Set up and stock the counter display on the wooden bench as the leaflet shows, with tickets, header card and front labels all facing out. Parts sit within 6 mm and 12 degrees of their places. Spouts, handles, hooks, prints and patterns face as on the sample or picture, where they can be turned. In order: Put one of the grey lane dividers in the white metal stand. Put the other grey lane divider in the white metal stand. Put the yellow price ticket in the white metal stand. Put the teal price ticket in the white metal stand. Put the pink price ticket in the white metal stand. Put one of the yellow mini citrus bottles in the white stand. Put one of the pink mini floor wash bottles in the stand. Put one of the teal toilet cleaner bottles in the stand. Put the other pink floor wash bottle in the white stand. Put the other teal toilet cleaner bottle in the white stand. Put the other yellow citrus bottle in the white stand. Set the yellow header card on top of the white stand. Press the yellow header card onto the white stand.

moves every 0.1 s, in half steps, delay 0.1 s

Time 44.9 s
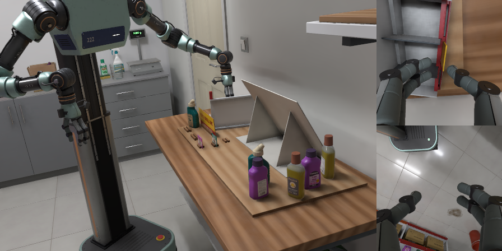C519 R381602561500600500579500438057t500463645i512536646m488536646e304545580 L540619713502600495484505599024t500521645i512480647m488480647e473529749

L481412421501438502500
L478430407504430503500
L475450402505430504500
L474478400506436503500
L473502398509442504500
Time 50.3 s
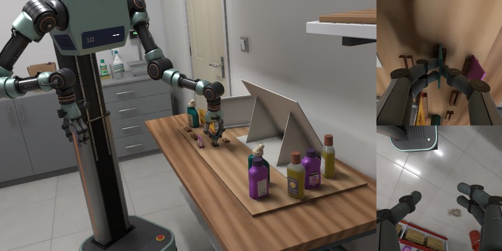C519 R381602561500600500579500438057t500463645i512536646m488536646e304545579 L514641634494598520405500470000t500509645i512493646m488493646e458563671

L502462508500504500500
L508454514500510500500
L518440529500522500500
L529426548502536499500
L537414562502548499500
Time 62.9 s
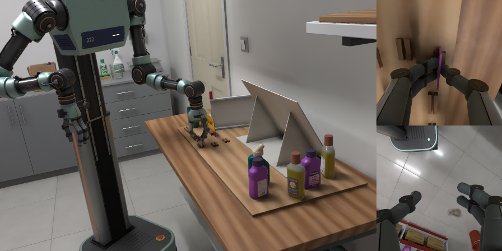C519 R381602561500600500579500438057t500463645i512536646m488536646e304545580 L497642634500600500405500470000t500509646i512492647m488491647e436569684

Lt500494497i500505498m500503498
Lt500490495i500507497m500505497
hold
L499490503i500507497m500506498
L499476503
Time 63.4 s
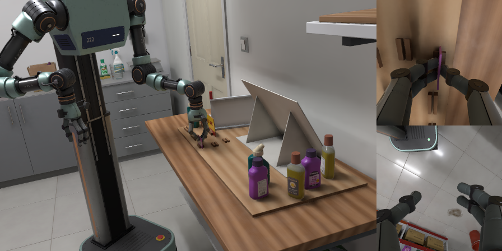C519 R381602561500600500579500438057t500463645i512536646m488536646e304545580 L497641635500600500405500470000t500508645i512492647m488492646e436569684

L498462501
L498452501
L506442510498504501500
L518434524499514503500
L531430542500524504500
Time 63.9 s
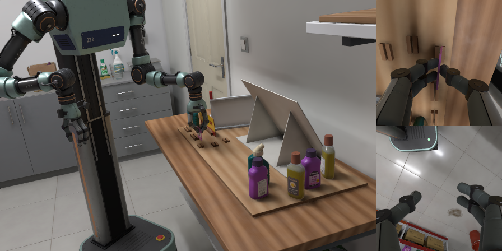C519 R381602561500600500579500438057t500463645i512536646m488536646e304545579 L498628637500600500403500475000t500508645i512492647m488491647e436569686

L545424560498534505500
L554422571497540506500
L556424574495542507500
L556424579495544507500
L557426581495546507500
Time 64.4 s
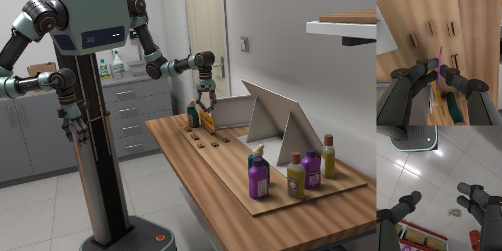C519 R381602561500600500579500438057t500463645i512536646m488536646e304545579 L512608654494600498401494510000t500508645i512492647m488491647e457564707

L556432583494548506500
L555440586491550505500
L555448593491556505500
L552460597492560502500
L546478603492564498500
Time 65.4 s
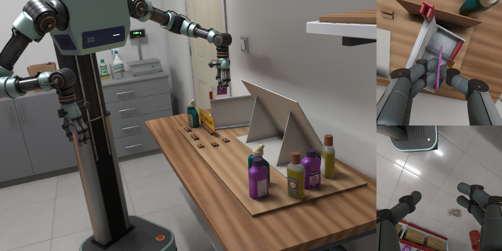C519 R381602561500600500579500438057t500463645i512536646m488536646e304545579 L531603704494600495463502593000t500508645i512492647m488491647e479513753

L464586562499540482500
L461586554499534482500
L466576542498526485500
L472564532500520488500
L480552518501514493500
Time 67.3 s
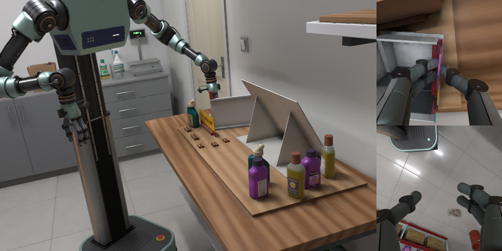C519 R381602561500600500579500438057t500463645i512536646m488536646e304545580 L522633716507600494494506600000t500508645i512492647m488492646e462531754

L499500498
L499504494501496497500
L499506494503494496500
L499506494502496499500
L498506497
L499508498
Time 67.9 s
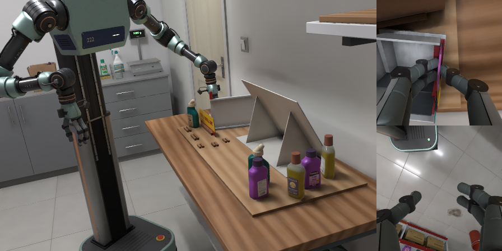C519 R381602561500600500579500438057t500463645i512536646m488536646e304545580 L522635715508600495491505599000t500508645i512492647m488492646e460534752

L497508499
L494504501
L494502501
L498504501500500504500
L503508501499500510500
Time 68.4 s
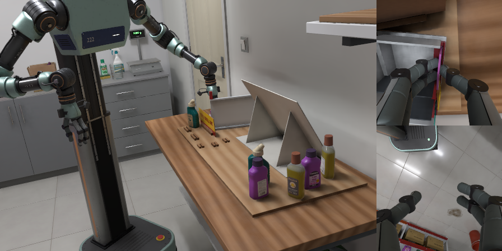C519 R381602561500600500579500438057t500463645i512536646m488536646e304545579 L522637715508600495491505599000t500508645i512492647m488492646e460536751

L504508500499500510500
L502508499499500507500
L500506500
L500504500
hold
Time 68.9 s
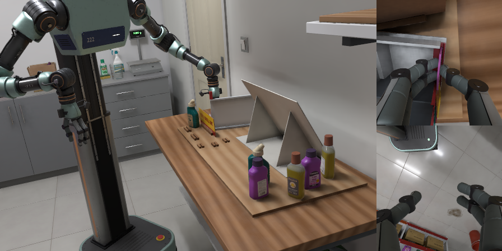C519 R381602561500600500579500438057t500463645i512536646m488536646e304545579 L522639715502600495491505599000t500508645i512492647m488492646e460539748

hold
hold
hold
hold
Lt500496499i500504499m500503499
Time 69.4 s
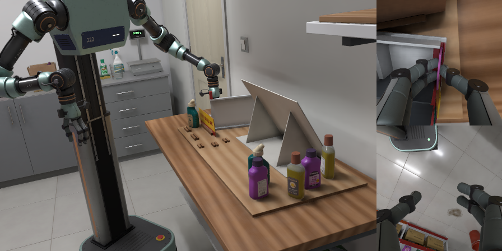C519 R381602561500600500579500438057t500463645i512536646m488536646e304545580 L522639715502600495491505599000t500508645i512492647m488492646e460539748

Lt500501500i500501500m500501500
Lt500501500i500498500m500498500
Lt500503500i500497500m500497500
Lt500503500i500496500m500496500
Lt500508500i500492500m500492500
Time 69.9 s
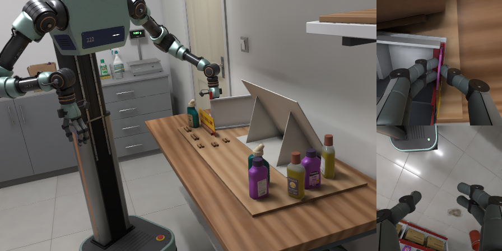C519 R381602561500600500579500438057t500463645i512536646m488536646e304545580 L522639715502600495491505599004t500510646i512490647m488489647e460539748

Lt500515500i500485500m500485500
Lt500519500i500481500m500482500
Li500486500m500487500
hold
hold
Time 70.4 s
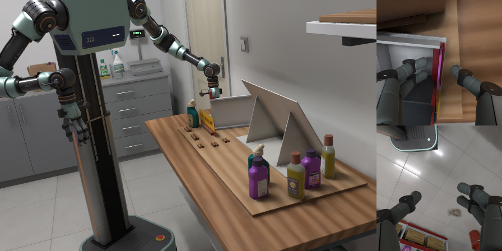C519 R381602561500600500579500438057t500463645i512536646m488536646e304545579 L522639715502600495491505599042t500530646i512471647m488471647e460539748

hold
L500488500
L500470500
L497452499
L499440498
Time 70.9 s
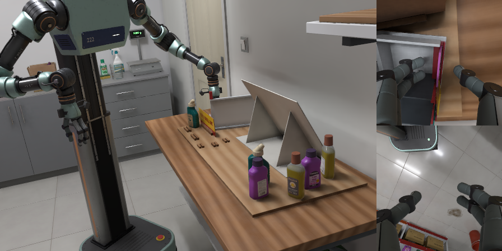C519 R381602561500600500579500438057t500463645i512536646m488536646e304545579 L523635715502600495491505599045t500532646i512469647m488470647e462534751

L507432496
L522428490
L543422483502502499500
L562420476503502498500
L576418471503500498500
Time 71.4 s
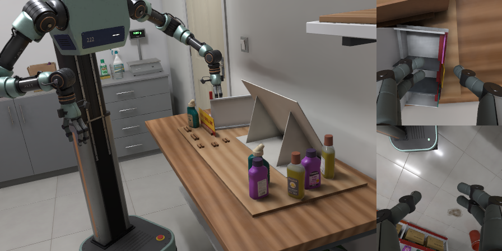C519 R381602561500600500579500438057t500463645i512536646m488536646e304545580 L529617712503600496492504600045t500532646i512469647m488469647e474517755

L578422472503498498500
L576424471503496501500
L571426471503494501500
L563434474503494501500
L552446478502494503500
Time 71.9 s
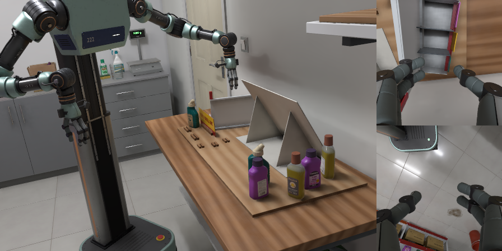C519 R381602561500600500579500438057t500463645i512536646m488536646e304545579 L549597705503600499488502599045t500532646i512469647m488469647e481526744

L539458483502494503500
L527470487501494502500
L515482494
hold
hold
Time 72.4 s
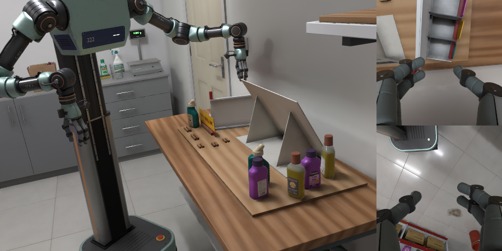C519 R381602561500600500579500438057t500463645i512536646m488536646e304545580 L558589701500600500484501599045t500532646i512469647m488469647e486531736

hold
hold
B502499500
B507496499
B514492498
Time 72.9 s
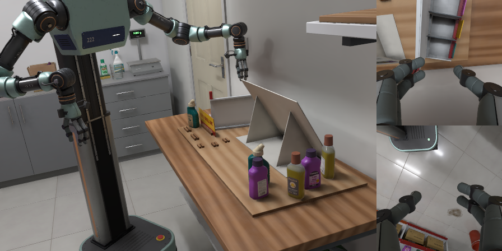C519 R381602561500600500579500438057t500463645i512536646m488536646e304545579 L558589701501600500484501599045t500532646i512469647m488469647e486531735

B522488496
B529484495
B536480494
B542477493
B547474492
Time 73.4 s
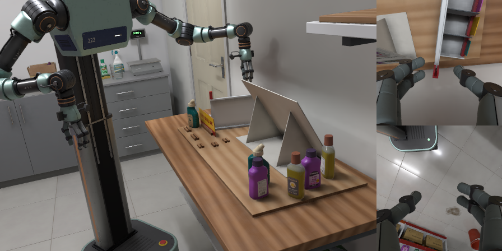C519 R386602546500600500577500437057t500463645i512536646m488536646e310545563 L565589683501600499486501599045t500532646i512469647m488469647e495531716

L499498498 B552471491
B557468490
B559468490
B562466489
B562465489
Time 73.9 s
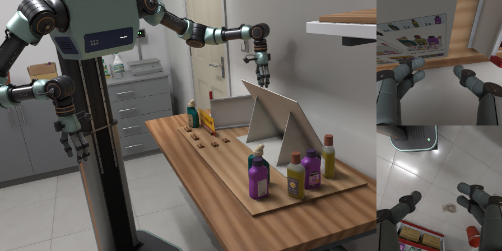C519 R395602515500600500575500434057t500463645i512536646m488536646e320545534 L578589646501600500489501599045t500532646i512469647m488469647e510531680

B564464489
B563465489
B561466489
B560466489
B556469491
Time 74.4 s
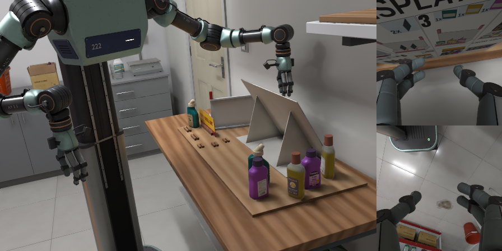C519 R403602479500600500572500431057t500463645i512536646m488536646e329545501 L592589602500600500494500600045t500532646i512469647m488469647e525531639

B552471491
B547474492
B542477493
B535481494
B529484495
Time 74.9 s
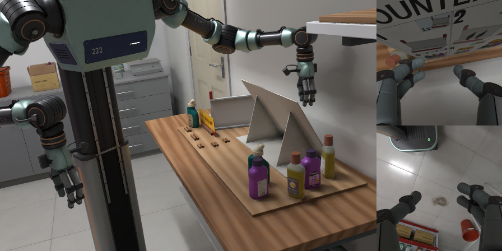C519 R409602451500600500570500429057t500463645i512536646m488536646e335544477 L601589568500600500497500600045t500532646i512469647m488469647e535530610

B522487496
B516491497
B508496498
hold
hold
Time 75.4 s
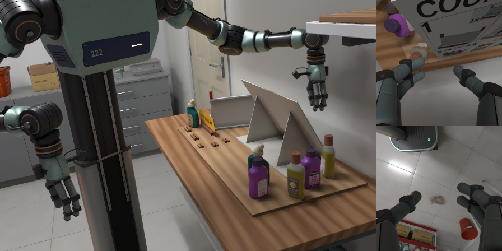C519 R411602441500600500570500428057t500463645i512536646m488536646e336544470 L604589556500600500498500600045t500532646i512469647m488469647e537530601

hold
L498498501
hold
hold
hold
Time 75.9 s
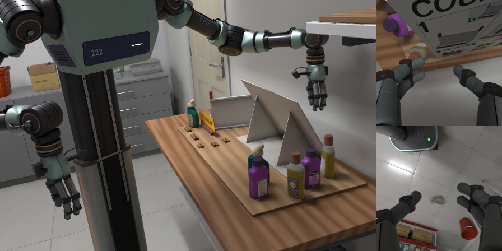C519 R411602442500600500569500428057t500463645i512536646m488536646e337545471 L604589557500600500498501600045t500532646i512469647m488469647e537531601

hold
hold
L503512485
L512526464
L518542442
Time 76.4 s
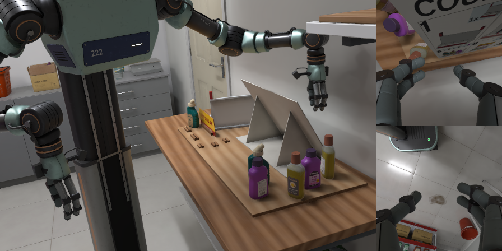C519 R410602442500600500570500428057t500463645i512536646m488536646e336545471 L605591555500600499498501600045t500532646i512469647m488469647e538535595

L522548433
R499500498 L519544439
L515536453
L507530475502502499500
L500524496
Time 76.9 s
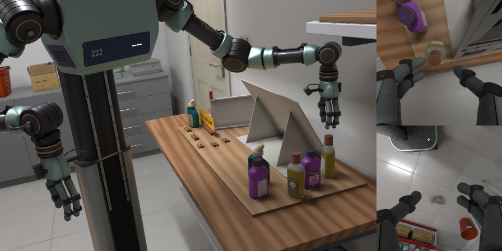C519 R411602441500600500569500428057t500463645i512536646m488536646e336545471 L610602540500600500498500600045t500532646i512469647m488469647e539542575

L497512502
hold
hold
hold
L500518500
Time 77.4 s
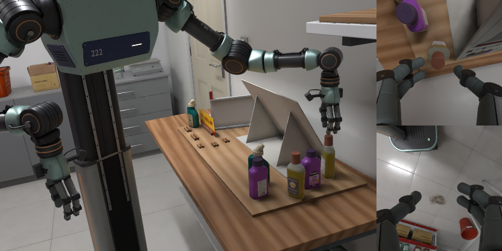C519 R411602442500600500570500428057t500463645i512536646m488536646e336545471 L610605540500600500499500600045t500532646i512469647m488469647e538543574

L500538500
L497544499
L497538499
L500528500499502498500
L498520501
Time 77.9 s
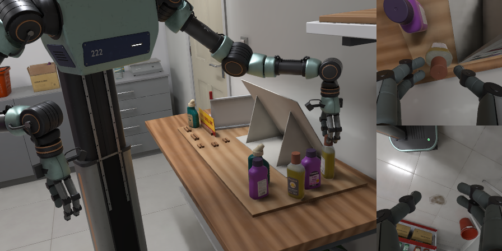C519 R411602442500600500569500428057t500463645i512536646m488536646e336545471 L610615540500600500499500600045t500532646i512469647m488469647e538544570

L498510501
hold
L498498501
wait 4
L497496504
hold
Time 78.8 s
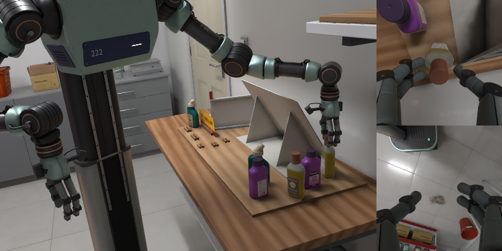C519 R411602442500600500570500428057t500463645i512536646m488536646e336545471 L610616540501600500499500600045t500532646i512469647m488469647e538544570

hold
hold
Lt500494500i500506500m500505500
hold
Lt500494500i500506500m500505500
Lt500494500i500506500m500505500
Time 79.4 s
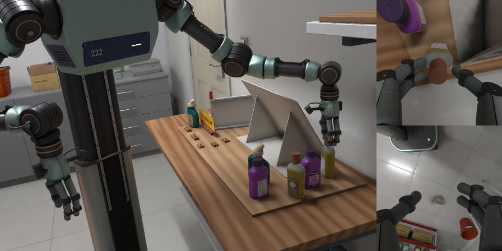C519 R411602442500600500570500428057t500463645i512536646m488536646e336545471 L610616540500600500499500600036t500527646i512474647m488473647e538544570

Lt500494500i500506500m500505500
Lt500494500i500506500m500505500
Lt500494500i500506500m500505500
Lt500496500i500506500m500505500
Lt500499499i500501499m500502500
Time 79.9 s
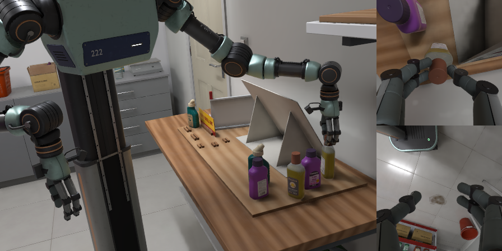C519 R411602442500600500570500428057t500463645i512536646m488536646e336545471 L610616540500600500499500600022t500520646i512481647m488480647e538544570

Lt500492497i500506498m500504499
Lt500485494i500510496m500509497
Lt500480492i500514495m500513495
L498490501
L498476501i500515495m500513495
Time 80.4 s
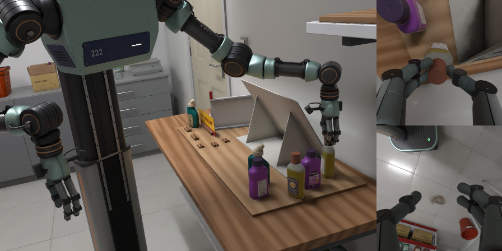C519 R411602442500600500569500428057t500463645i512536646m488536646e336545471 L610616540500600500499500600019t500518645i512482647m488481647e538544570

L499454503
L497434504
L499412503500494500500
L507392505500484500500
L514382508501474497500
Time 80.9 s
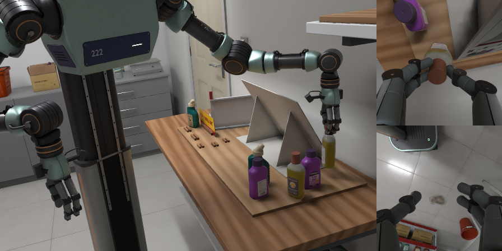C519 R411602442500600500569500428057t500463645i512536646m488536646e336545471 L611600540501600500496500600019t500517645i512482647m488481647e540541576

L518380515501468497500
L515386526498466497500
L509394541498464497500
L503408551500466496500
L500426548498472497500
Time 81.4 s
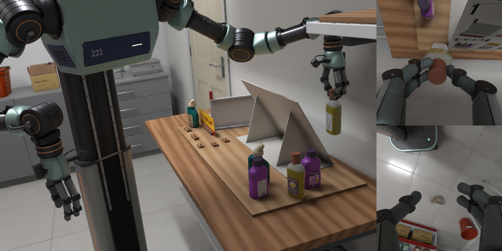C519 R411602442500600500569500428057t500463645i512536646m488536646e336545471 L615571547504600500467501594019t500517645i512482647m488481647e545530586

L497444540499480498500
L498462529500486500500
L498476517500490500500
hold
hold
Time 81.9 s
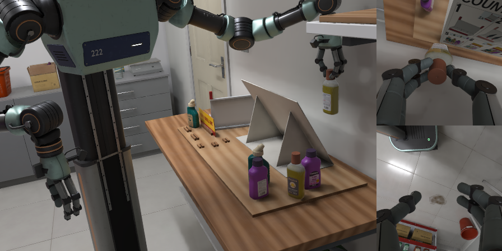C519 R411602442500600500569500428057t500463645i512536646m488536646e337545471 L616561555505600501453502588019t500517645i512482647m488481647e546524593

hold
hold
hold
hold
L496496500
hold
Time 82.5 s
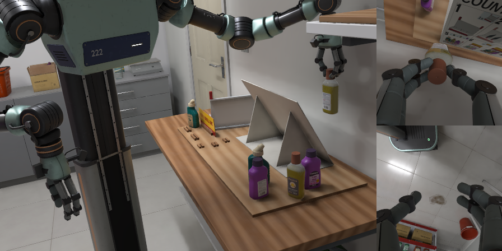C519 R411602442500600500570500428057t500463645i512536646m488536646e336545471 L615561555505600501453502588019t500517645i512482647m488481647e546524593

hold
hold
B500500503
B499501511
B497502524
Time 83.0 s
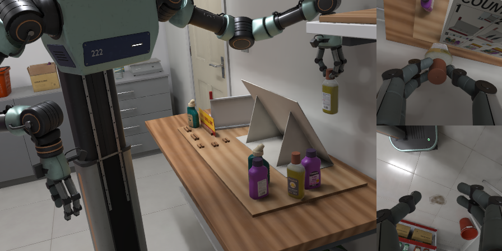C519 R411602442500600500570500429057t500463645i512536646m488536646e337545470 L615561556505600501452502588019t500517645i512482647m488481647e545524595

B495504537
B493505549
L497496506499500498500 B492505559
B491505565
B490506573
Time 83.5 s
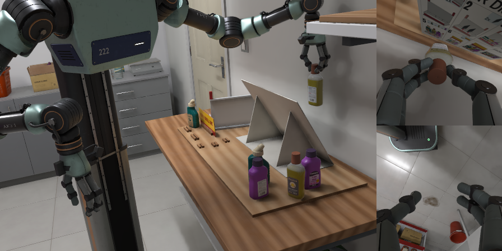C519 R426602445500600500581500441057t500463645i512536646m488536646e350545459 L608561592506600501439502579019t500517645i512482647m488481647e531523621

B490507576
B490507579
B490506579
B490506575
B491506572
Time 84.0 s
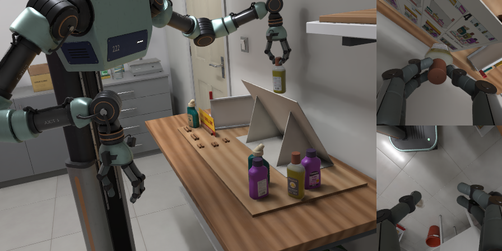C519 R450602455500600500594500466057t500463645i512536646m488536646e373545447 L584561647505600503419502559019t500517645i512482647m488481647e501523654

B492506563
B493505555
Lt500483493i500515494m500514495 B494504545
B496502533
B497501520
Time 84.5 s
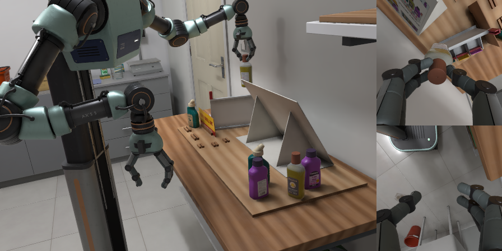C519 R465602467500600500599500486057t500463645i512536646m488536646e390545443 L556561683504600504409503540019t500518645i512482647m488481647e476524670

hold
hold
hold
hold
hold
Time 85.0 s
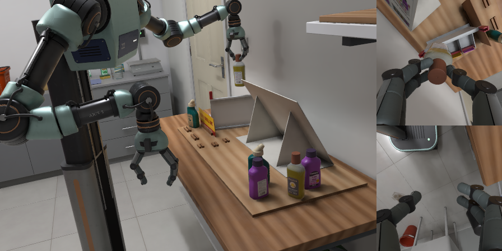C519 R467602468500600500599500488057t500463645i512536646m488536646e391545443 L553561685504600504408502538019t500518646i512482647m488481647e474524671

hold
hold
hold
hold
L492508514500490500500
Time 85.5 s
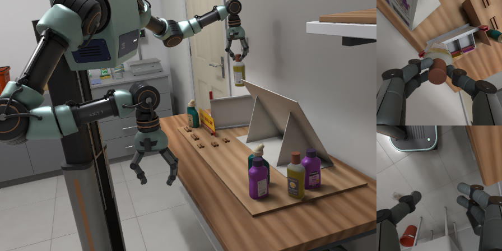C519 R466602468500600500599500488057t500463645i512536646m488536646e391545443 L553561685504600504408502538019t500518646i512482647m488481647e474523671

L485522534500478500500
L473538554497464499500
L466552563497456499500
L462566556496456500500
L463576537496460500500
